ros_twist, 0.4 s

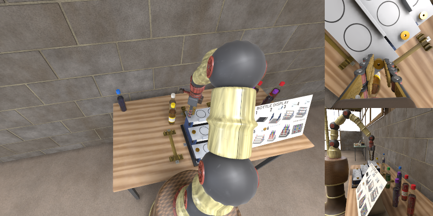R 444 -287 968, 0 0 -100, -57 82 0, 22. Base. Camera 43 150 1714, 55 -32 -77, -50 -87 0

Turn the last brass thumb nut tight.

twist: {linear: {x: 0.002, y: 0.003, z: -0.001}, angular: {x: 0.00, y: 0.00, z: -2.17}}
gripper: {position: 0.012}
cmd_vel: {linear: {x: 0.000, y: 0.000}, angular: {z: 0.000}}
